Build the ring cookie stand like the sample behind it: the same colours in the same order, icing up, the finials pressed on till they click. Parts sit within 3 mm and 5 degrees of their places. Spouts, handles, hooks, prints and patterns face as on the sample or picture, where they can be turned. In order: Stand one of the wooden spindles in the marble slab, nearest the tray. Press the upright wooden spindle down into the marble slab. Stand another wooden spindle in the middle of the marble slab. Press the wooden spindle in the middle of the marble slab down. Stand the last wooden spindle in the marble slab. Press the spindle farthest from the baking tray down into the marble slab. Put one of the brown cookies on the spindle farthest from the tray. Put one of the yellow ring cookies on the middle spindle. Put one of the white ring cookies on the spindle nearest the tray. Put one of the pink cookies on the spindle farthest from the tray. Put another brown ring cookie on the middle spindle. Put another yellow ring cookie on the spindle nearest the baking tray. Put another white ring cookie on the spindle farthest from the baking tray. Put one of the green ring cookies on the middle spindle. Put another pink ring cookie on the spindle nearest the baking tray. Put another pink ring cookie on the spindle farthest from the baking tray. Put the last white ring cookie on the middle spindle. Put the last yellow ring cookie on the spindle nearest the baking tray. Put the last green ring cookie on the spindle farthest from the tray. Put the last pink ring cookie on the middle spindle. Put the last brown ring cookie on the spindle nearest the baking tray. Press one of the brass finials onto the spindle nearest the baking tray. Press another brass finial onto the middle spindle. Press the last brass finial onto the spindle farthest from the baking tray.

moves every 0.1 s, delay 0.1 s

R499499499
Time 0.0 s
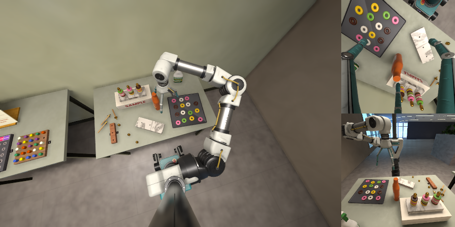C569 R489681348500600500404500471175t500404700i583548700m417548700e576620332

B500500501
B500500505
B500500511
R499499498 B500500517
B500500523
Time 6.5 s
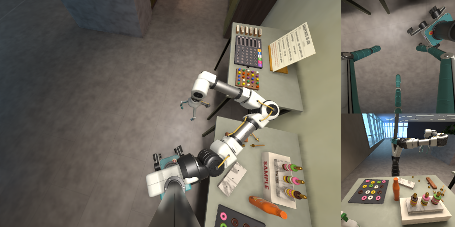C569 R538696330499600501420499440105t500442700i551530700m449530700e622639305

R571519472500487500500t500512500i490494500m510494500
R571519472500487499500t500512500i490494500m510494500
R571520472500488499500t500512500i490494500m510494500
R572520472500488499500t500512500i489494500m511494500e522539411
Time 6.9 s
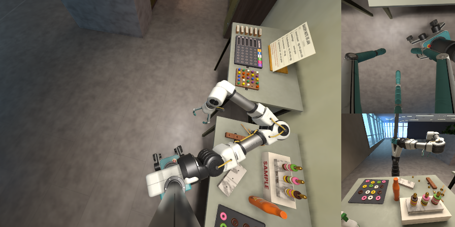C569 R560702323498600500429499429075t500457700i538522700m462522700e637651281

R571520473500488499500t500513500i489494500m511494500e516536409
R571520472500488499500t500513500i489494500m511494500e510525407
R571520472500487500500t500512500i489493500m511494500
R572520472500487499500t500506500i495497500m505497500e498490407
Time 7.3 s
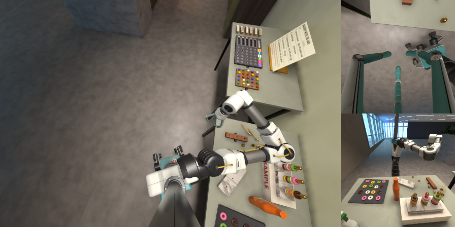C569 R581709315498600500439499421042t500474700i525515700m475514700e642662255

R573519472500487499500t500503500i495497500m505497500e493482412
R573519473500488499500t500505498i495497498m505497498
R573517473501488499500t500509497i490494496m510494496
R573518473501488499500t500499500i499500500m501500500e484500441
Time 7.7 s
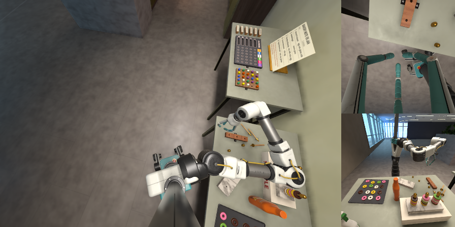C568 R603715307498600500450498414024t500482699i517510699m484510699e641659228

R573519473501487499500e484504450
R572520472500487499500m496502502e485506459
R572520473500487499500e486506465
R572520472500487499500e488505473
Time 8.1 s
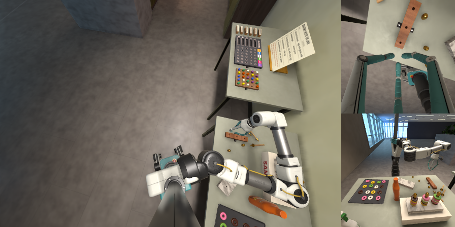C568 R626721300498600500461499408023t500482699i515509699m485509699e637659212

R572520473500487500500e490505478
R572520473501487500500e493503486
R571520473501487500500e495503490
R571520473501487499500e498505497
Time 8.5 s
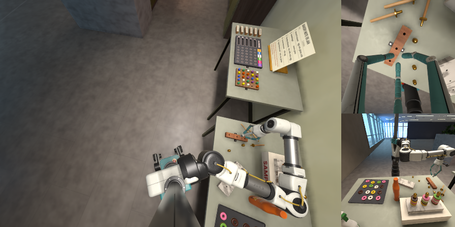C568 R648727292497600500474499403023t500481699i515509699m485509699e633660204

R572519473500486499500e501505503
R572520473500486499500
R571520474500486499500
R567521475501487499500
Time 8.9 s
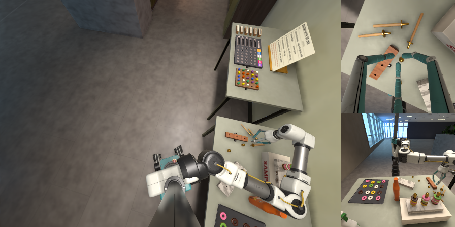C568 R667733285497600500486499401023t500481699i515509699m485509699e632662203

R561523477501488499500e508509519
R547528482501491499500e506513517
R532533488500494499500e505518517
R517533493
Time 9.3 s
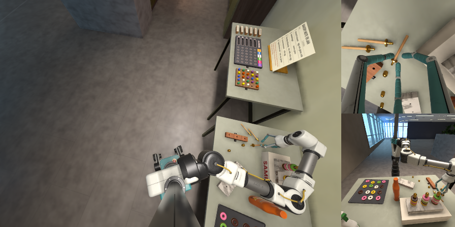C568 R689741277496600500500500400023t500481699i515509699m485509699e634663207

R507530497
R502520499
hold
hold
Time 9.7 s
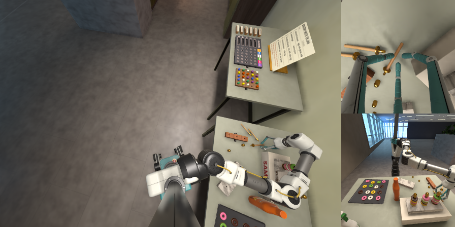C568 R693751275497600500503500400023t500481699i515509699m485509699e634667209

hold
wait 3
R498498500
R498497500
hold
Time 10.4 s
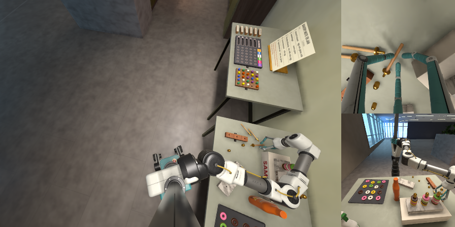C568 R693752276497600500503500400023t500481699i515509699m485509699e634668209

hold
hold
hold
R499503501
R499507502500499499500
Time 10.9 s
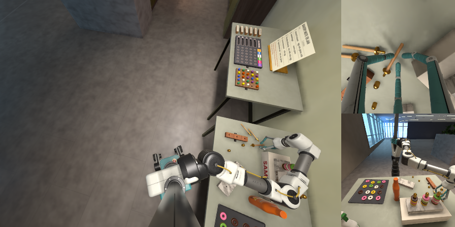C568 R693752276497600500503500400023t500481699i515509699m485509699e634667209

R499511503
R499512502
R499509501500500500500
hold
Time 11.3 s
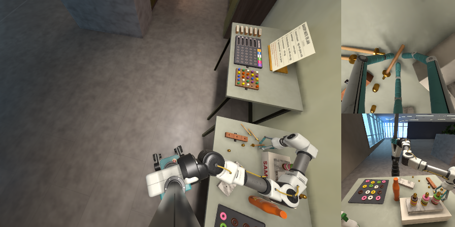C568 R693755276498600500504500400023t500481699i515509699m485509699e634668210

hold
hold
hold
Rt500510500
hold
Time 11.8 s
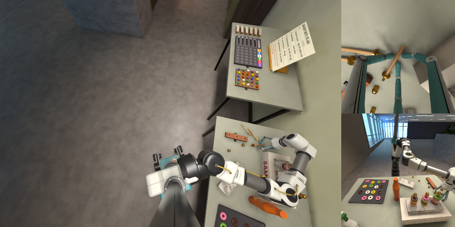C568 R693756276497600500503500400023t500482699i515509699m485509699e634669210

Rt500510500
Rt500507500
Rt500510499
Rt500511498
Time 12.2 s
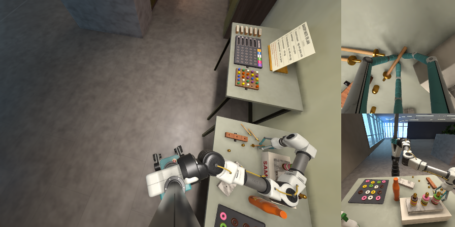C568 R693756276498600500503500400018t500492700i515511700m484510699e634669210

Rt500512497i500497500
Rt500511496
Rt500509495
Rt500505495
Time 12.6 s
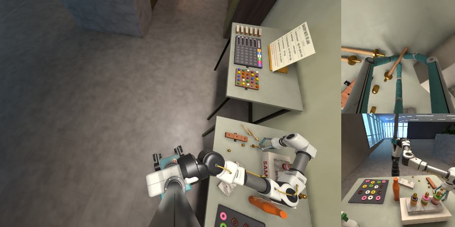C568 R693756276498600500503500400018t500495700i516513700m484513700e634669210

hold
hold
Rt500498502
Rt500498504
